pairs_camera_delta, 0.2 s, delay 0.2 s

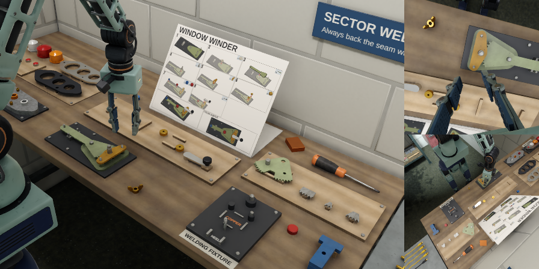R -217 -25 1226, -4 81 58, -98 -14 12, 45. Base. Camera 798, 4 -82 -58

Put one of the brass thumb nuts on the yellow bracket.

position x=+58 y=-27 z=+44 rotation rx=+1.7 ry=-30.9 rz=-22.2
